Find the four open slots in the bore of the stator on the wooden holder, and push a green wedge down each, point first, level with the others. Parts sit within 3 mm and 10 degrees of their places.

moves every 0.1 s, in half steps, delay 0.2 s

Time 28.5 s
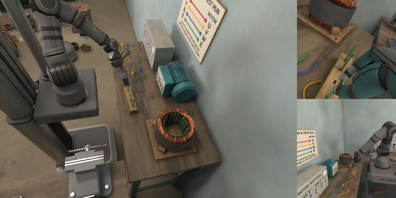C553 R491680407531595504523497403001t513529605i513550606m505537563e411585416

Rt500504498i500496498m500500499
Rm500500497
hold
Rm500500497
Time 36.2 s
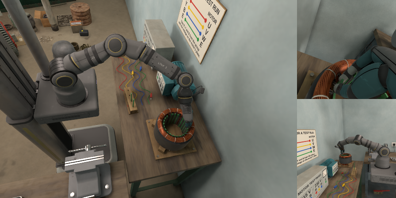C553 R566669341528596493491495401001t513529604i513548605m505537558e480609394

Rt500498500i500502500
Rt500498500i499502500
hold
Ri500502500m500500502
Ri500502500m500499503
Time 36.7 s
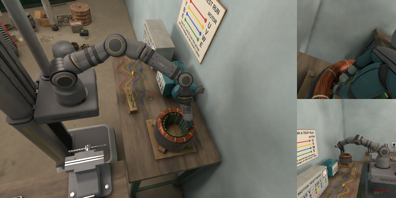C553 R566669341528596493491495401003t513528604i513550605m505537558e480609394

hold
R500496500498498499500t500499500m500500502
R500490500497492501500
R499484502497484505500
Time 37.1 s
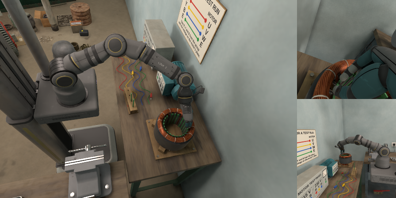C553 R566669341528596493491495401005t513527604i513552605m505536561e480609394

R497488501495474511500m500500501
R498494504491466514500
R497498505491460515500
R497500507489458515500
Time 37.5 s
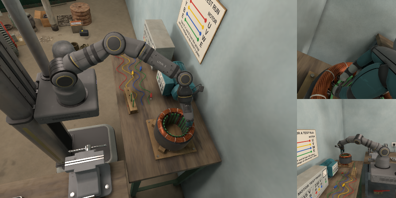C553 R566667341526596494499494400006t513526604i513552605m505537562e479607394

R497500507489460515500
R497500505488460512500
R497500505486460511500
R497500505486460511500
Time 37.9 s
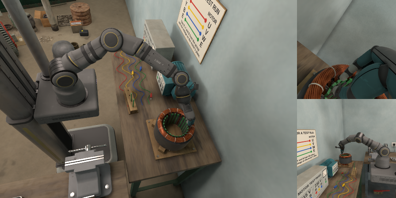C553 R565667342518598492525488404006t513526604i513552605m505537562e476603395

R495502506484460510500
R497502507485462508500
R496510505489468506500
R498518504491476505500
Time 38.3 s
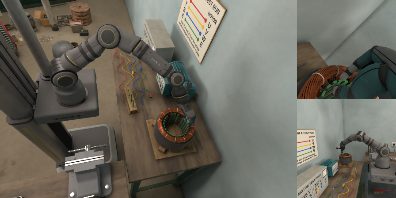C553 R565667343514598487551482416006t513526604i513552605m505537562e473598396

R499524502
R500526500
R501524498
R498526499
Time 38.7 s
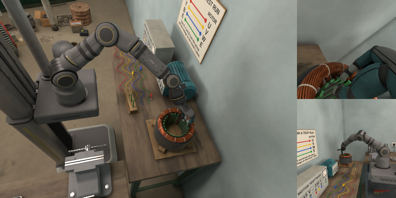C553 R564670344513598484562479425006t513526604i513552605m505537562e473598396

R498528499
hold
R501526498
R501524498
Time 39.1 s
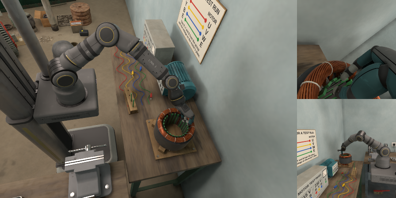C553 R564671344515597483562477425006t513526604i513553605m505537563e473599397

R501514498
R501502498
R501486498503500503500
R501470498
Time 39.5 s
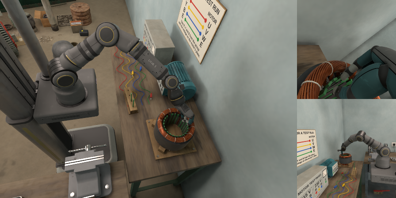C553 R564671344514597483562477425006t513526604i513553605m505537563e473599397

R499460497
R499466497
R501480498
hold
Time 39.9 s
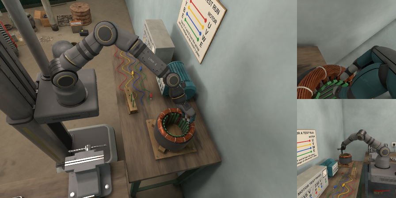C553 R564666344513598484563479425006t513526604i513552605m505537563e472597396

hold
hold
R497480501502502501500t500497500i500503500
R490462507502506501500t500492500i500509500
R468446521503510503500t500492500
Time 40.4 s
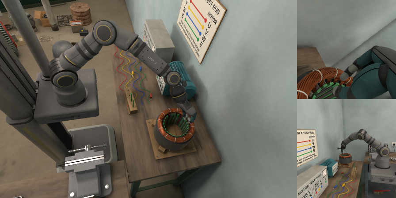C553 R564664344513598484563479425006t513526604i513552605m505537563e471595395

R442448539503514503500
R415464555505516504500
R398482567506518505500
R389496574506518505500
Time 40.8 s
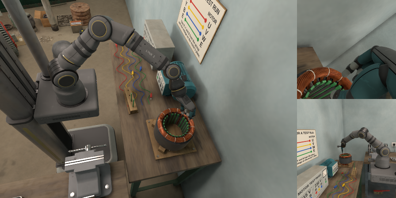C553 R558656348511598485558481421018t513518604i513561605m505537563e462588398

R386500575506518505500
R386502575506518505500
R387502573506520505500
R386500575506520505500
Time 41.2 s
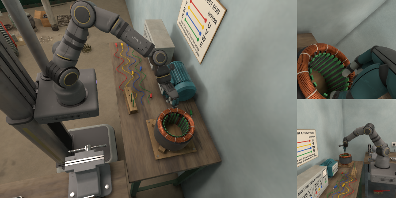C553 R541654360508599487551485415019t513518604i513561605m505537563e450583403

R386500575506518505500
R389502572506518505500
R394506568506518505500e443476447
R400526564506520505500e456488475
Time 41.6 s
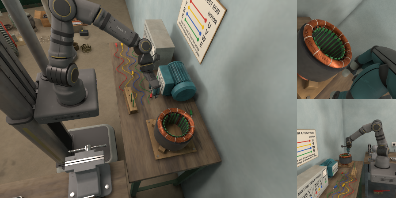C553 R520654373505599491542489410019t513518604i513561605m505537563e434576400

R407550558506520505500e469500505
R430576542506518505500e492510536
R457592526505516504500e511522562
R482588509505512504500
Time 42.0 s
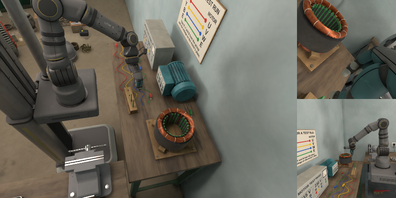C553 R500660386502600495530494405019t513518604i513561605m505537563e425574396

R495570502504508502500
R499540497504504502500
hold
hold
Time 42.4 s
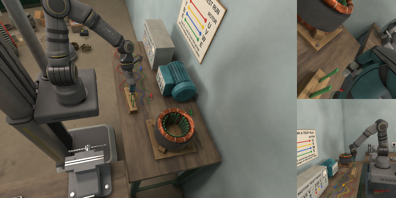C553 R497673388500600496524496403019t513518604i513561605m505537563e428578405

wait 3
R503500499
hold
hold
R503498499
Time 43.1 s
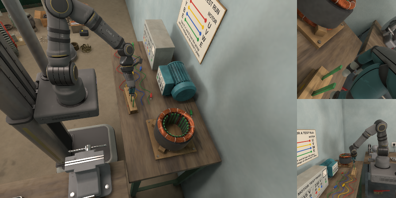C553 R497675388500600497523497403019t513518604i513561605m505537563e428578407

hold
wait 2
R500514500t500505500i499496500
R500524500t500506500i499495500
R500528500i500495500
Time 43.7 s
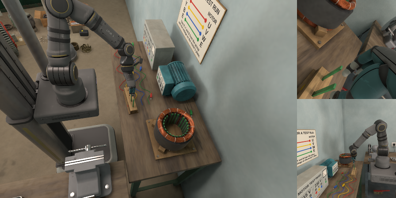C553 R497675388500600497523497403019t513518604i513561605m505537563e429578407

R503520499501500498500t500505500i500494500
R501512498t500504500i500494500
Rt500504500i500494500
Rt500504500i501494500
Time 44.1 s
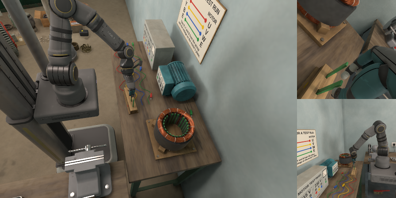C553 R497680388501600497523497403008t513525604i513554606m505537563e430581411

Rt500504500i501494500
Rt500504500i501494500
Rt500505500i501494500
Rt500503499i500496498m500500499
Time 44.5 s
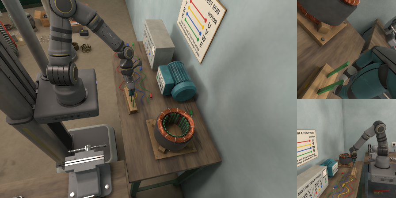C553 R497680388501600497523497403002t513528605i513548606m505537563e430581411

Rm500500498
Rm500500497
hold
Rm500500498
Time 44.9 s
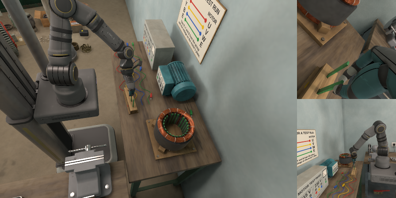C553 R497680388501600497523497403001t513529605i513547605m505537561e430581411

R503498499
R503486499
R503470499
R501454498
R501446498
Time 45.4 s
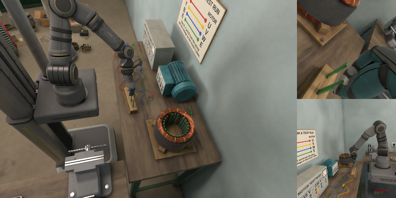C553 R497678389501600497523497403001t513529604i513547605m505537559e429580409

R501450498
R501460498
R501478498
hold
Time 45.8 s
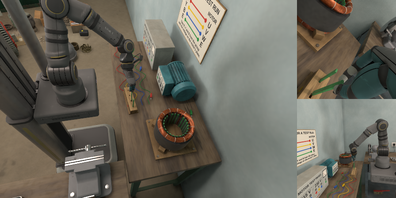C553 R497670388501600498523498403001t513529604i513547605m505537559e427576402

hold
hold
hold
R500480500500496500500
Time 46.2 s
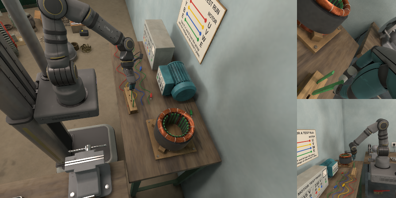C553 R497668388501600497523497403001t513529604i513547605m505537559e426575400

R501462498500492500500
R501442498500488500500e472486456
R502432496499486502500e451498491
R505416498499484502500e432508517
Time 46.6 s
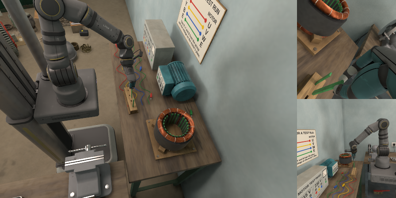C553 R497664389501600498526497403001t513529604i514547605m505537559e426574396

R513398495500480500500e432510517
R532394488500474500500e456506504
R561410478500472500500t501504499i500498500m500500499e504494482
R590440467501474503500
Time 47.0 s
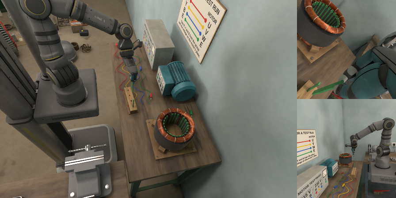C553 R498648388501600498536497407001t513529605i514547605m505537559e416574395

R611472456501476503500
R617490446502476501500
R617498442502474501500
R615500437502474501500e601512392
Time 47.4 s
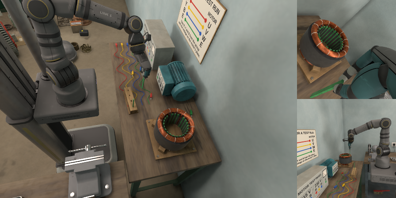C553 R513638383499600498551499414000t513529604i513548606m505537558e421572390

R614502434502474501500
R613502431500474500500
R612502431500472500500
R611502428502472501500
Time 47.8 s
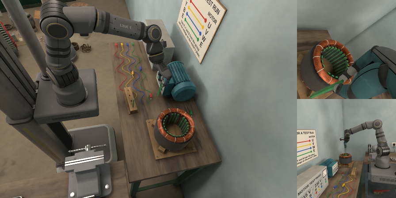C553 R536638370498600499565501424000t513529604i513548606m505537558e444575367

R607502426502472501500
R596510432502476501500i501496498
R573530448501480498500
R546544468
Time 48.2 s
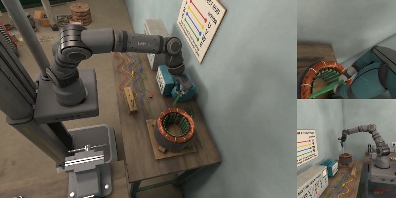C553 R553638359496600499576502435000t513529604i513548606m505537558e455582358

R522548486499494497500
R509536495
R503522499e503508488
Re500506491
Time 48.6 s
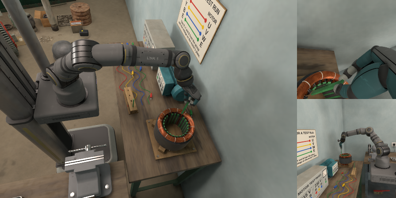C553 R560645353497600499580502440000t513529604i514547605m505537558e462590353

hold
hold
hold
R497506501501496498500
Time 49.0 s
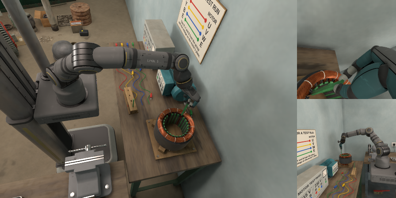C553 R561647353497600499580502441000t513529604i514547605m505537558e463591352

R497512501499492497500
R497518501
R499520502
R500522500
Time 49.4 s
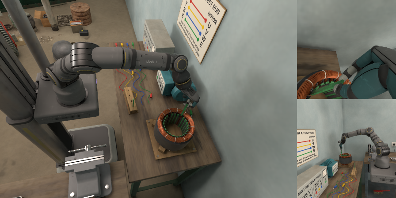C553 R560648354498600499582501443000t513529604i514547605m505537558e462590352

R500526500
R500538500
R500552500
R500564500
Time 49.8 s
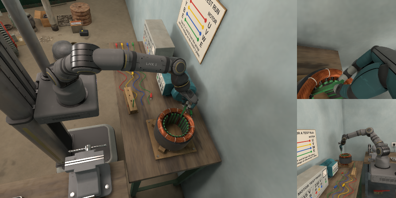C553 R560653354498600498582501443000t513529604i514547605m505537558e462591351

R500568500e517524483
R500562500e515526483
R501550498
R500530500
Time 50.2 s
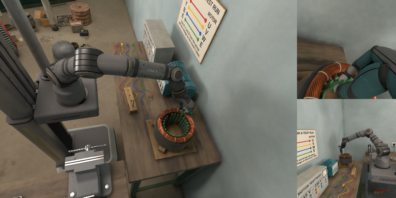C553 R560664354498600498582501443000t513529604i514547605m505537558e464594350

hold
hold
hold
hold
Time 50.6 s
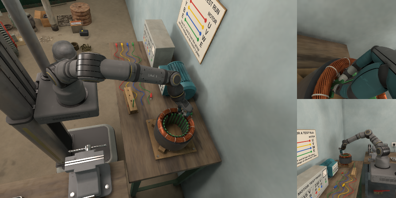C553 R560669354498600498582501443000t513529604i514548605m505537558e466596348

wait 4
Rt500502500i500498500
Rt500501500i500499500
Rt500499500i500501500
Rt500498500i500502500
Rt500497500i500502500
Ri500502500
Rt500499500i500502500m500500501
Ri499502500m500500502
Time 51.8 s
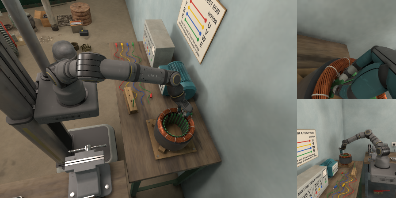C553 R560669354498600498582501443003t513527605i514550606m505537558e466596348

Ri499502500m500499503
hold
R500498500m500500502
hold
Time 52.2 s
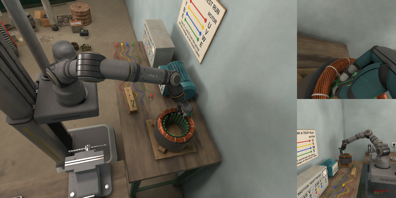C553 R560669354498600498582501443005t513526605i513552605m505537560e466596348

R500494500500504500500
R501488498501512503500
R503486495505522504500
R502492492507532508500
R502496490509540509500e524526500
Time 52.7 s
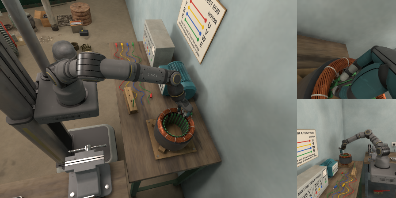C553 R560668354498600499581501441006t513526605i513552605m505537562e466596348

R502500490510544507500e529532500
R502502490512544508500e527530504
R502502490511544505500
R502500490513544506500
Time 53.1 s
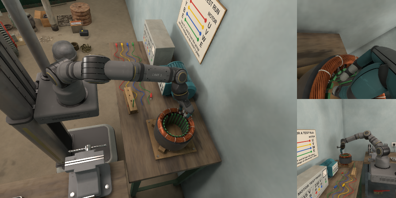C553 R560667352494600506563509423006t513526605i513552605m505537562e471601349

R502500492511544505500e524532509
R502504492511540505500e522536504
R502514492509534504500
R501520494508524502500
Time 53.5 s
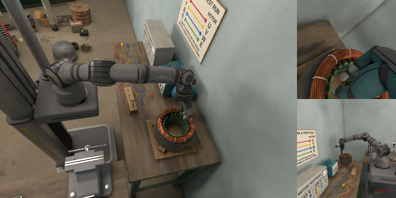C553 R561667351493599514543516411006t513526605i513552605m505537562e474605351

R501524498
R500522500
R500522500
R500524500
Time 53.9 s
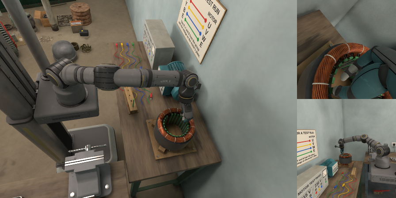C553 R561670350494598521527521406006t513526605i513552605m505537562e477609351

R500524500499500502500
hold
hold
R501512503
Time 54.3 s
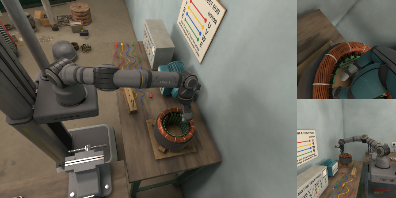C553 R561671350495598521527522406007t513525605i513552605m505537562e477610351

R501492503t500502500
R502476501t499503500
R502460501
R500460500t499500500
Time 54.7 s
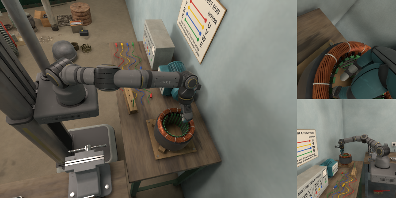C553 R561670350494598521527522406006t513526605i513552605m505537562e477610351

Rt500499500
R500490500
hold
hold
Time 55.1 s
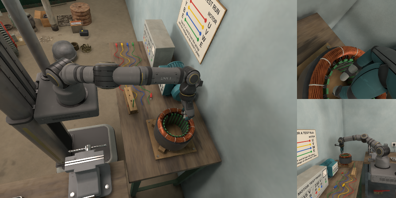C553 R561665350494598521527521406006t512526605i513552605m505537562e477608352

hold
R497482501498500499500t500495500i500505500
R489462504496500498500t500491500i500509500
R466446515495502497500i500508500
R437444530492502498500
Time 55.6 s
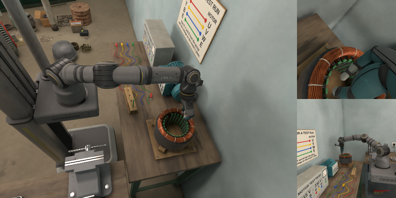C553 R561663350494598520527521406009t512524605i513554605m505537562e476608352

R410460546490502498500
R391480555490502498500
R380494559492502498500
R377498560491502500500
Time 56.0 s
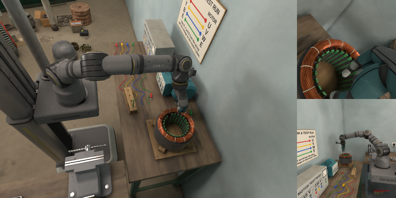C553 R547655357497599514526514405019t512518605i513561605m505537562e465594350

R377500560491502500500
R377500560491502500500
R377502560491502500500
R377508560489502499500
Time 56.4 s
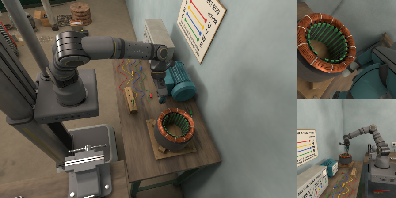C553 R528654366499600509526509404019t512517605i513561605m505537562e453584353

R386532555489502499500
R401558547488502501500
R434580533491504500500e510498527
R464588521493502501500e554514494
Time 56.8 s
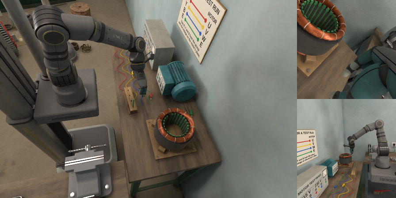C553 R507657376501600503525502403019t512517605i513561605m505537562e438574365

R485580508
R495564502497500501500
R500538500
R500518500
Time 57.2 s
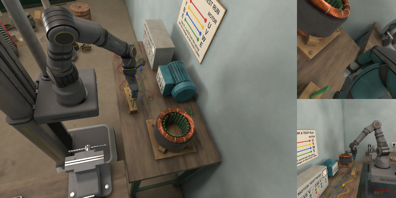C553 R500672379500600498523498403019t512517605i513561605m505537562e443575366

hold
hold
hold
R502512501t501503500i500498500
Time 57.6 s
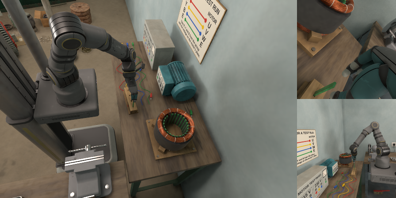C553 R500675379501600498523498403019t512517605i513561605m505537562e448577364

R504522500t501506500i500495500
R504526500t500506500i500495500
R503520499t500505500i500494500
R500512500t500505500i500494500
Rt500504500i500494500
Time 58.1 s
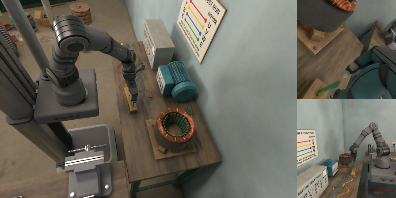C553 R500679379501600498523498403012t513523605i513557606m505537562e452580363

Rt500505500i500494500
Rt500505500i501494500
Rt500505500i501494500
Rt500505500i501493500
